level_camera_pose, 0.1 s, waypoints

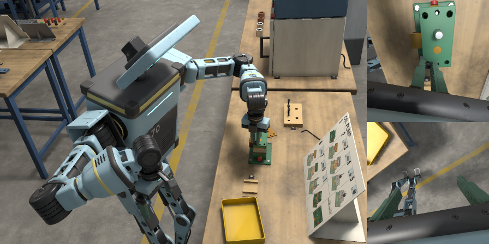R -180 876 795, 0 100 0, -53 0 -85, 110. L 194 1081 1293, -1 100 0, 88 1 -47, 12. Base. Camera 1196, -7 59 81, 99 11 0
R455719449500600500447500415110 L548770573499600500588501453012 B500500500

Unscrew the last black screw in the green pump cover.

L549770573500600500589501454000
